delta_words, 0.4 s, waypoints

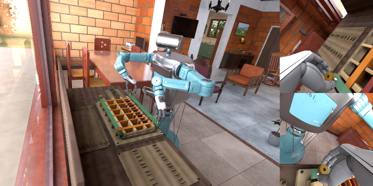R -10 500 1159, 0 100 0, 98 0 -20, 23, tips 15 27 124, 24 65 125, 6 65 125. L 179 497 793, 6 100 1, -31 1 95, 23, tips 15 -27 124, 24 -65 125, 6 -65 126. Base. Camera 586, 5 40 92, 99 -13 0

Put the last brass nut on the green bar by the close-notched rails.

R down 10 tipaway 0 close 14t501510498i499495499m500496498 L down 10 tipaway 0 close 14t500491498i499503499m500507497 B500500500
